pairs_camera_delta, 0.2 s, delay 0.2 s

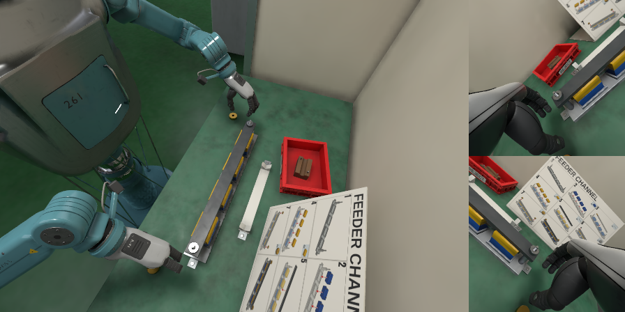R -165 228 484, -3 56 83, 94 30 -18, 48, tips 15 16 125, 21 79 126, 4 78 125. L 23 -166 762, -3 55 83, -94 -30 17, 48, tips 15 -15 125, 21 -78 125, 4 -78 126. Base. Camera 634, 3 -56 -83

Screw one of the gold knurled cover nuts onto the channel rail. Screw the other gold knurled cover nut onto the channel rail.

R: position x=-42 y=+38 z=+31 rotation rx=+0.0 ry=-0.2 rz=+0.1 grip=+1 thumb thumb_x=+0 thumb_y=-1 thumb_z=+0 index index_x=+0 index_y=+1 index_z=+0 middle middle_x=+0 middle_y=+1 middle_z=+1 | L: position x=-27 y=-15 z=+60 rotation rx=+0.0 ry=-0.1 rz=+0.0 grip=+1 thumb thumb_x=+0 thumb_y=+0 thumb_z=+0 index index_x=+0 index_y=-1 index_z=+0 middle middle_x=+0 middle_y=-1 middle_z=+0 | base forward=+0 left=+0 turn_left=+0.0
